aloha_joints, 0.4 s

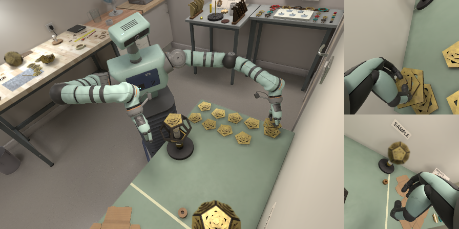R joints 125 55 -91 100 -120 85 -132, 557 -79 304, 0 1 -100, 100 2 0, 13, tips 14 21 90, 14 58 91, 5 37 62. L joints 52 77 -38 59 118 -64 -11, 596 534 95, 0 0 -100, -97 25 0, 7, tips 14 -25 90, 15 -52 92, 5 -37 56. Torso joints 218. Base. Camera 1060 -52 927, -68 12 -73, 34 93 -16
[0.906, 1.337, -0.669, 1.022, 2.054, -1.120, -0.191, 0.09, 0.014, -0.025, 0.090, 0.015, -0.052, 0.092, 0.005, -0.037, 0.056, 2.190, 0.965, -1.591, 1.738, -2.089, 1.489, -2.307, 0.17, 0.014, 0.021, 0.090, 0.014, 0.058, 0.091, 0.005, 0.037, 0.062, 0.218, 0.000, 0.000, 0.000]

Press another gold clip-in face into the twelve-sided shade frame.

[0.911, 1.332, -0.672, 1.018, 2.050, -1.122, -0.189, 0.00, 0.015, -0.027, 0.090, 0.016, -0.050, 0.091, 0.005, -0.037, 0.056, 2.185, 0.965, -1.592, 1.733, -2.088, 1.485, -2.311, 0.17, 0.014, 0.022, 0.089, 0.014, 0.058, 0.091, 0.005, 0.037, 0.062, 0.219, -0.091, 0.049, 0.164]
